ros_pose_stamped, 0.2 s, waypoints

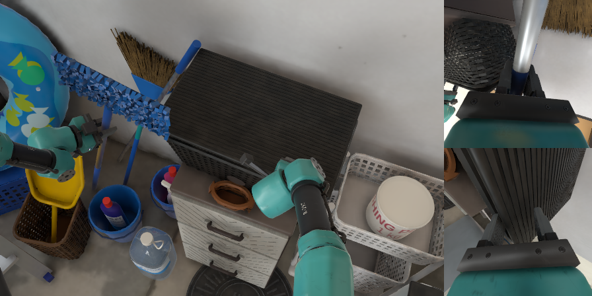R 677 -94 247, 68 5 -74, 73 5 68, 56. L 603 445 148, 86 -35 -38, 48 81 34, 23. Camera 182 -174 1227, 43 23 -87, 50 -87 1
right_pose: {position: {x: 0.6767, y: -0.0940, z: 0.2474}, orientation: {x: 0.634, y: 0.682, z: 0.266, w: 0.248}}
right_gripper: {position: 0.0560}
left_pose: {position: {x: 0.6033, y: 0.4447, z: 0.1481}, orientation: {x: 0.308, y: 0.771, z: -0.002, w: 0.558}}
left_gripper: {position: 0.0233}

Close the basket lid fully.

right_pose: {position: {x: 0.6759, y: -0.0941, z: 0.2470}, orientation: {x: 0.634, y: 0.682, z: 0.267, w: 0.248}}
right_gripper: {position: 0.0558}
left_pose: {position: {x: 0.6032, y: 0.4450, z: 0.1482}, orientation: {x: 0.308, y: 0.771, z: -0.002, w: 0.558}}
left_gripper: {position: 0.0001}
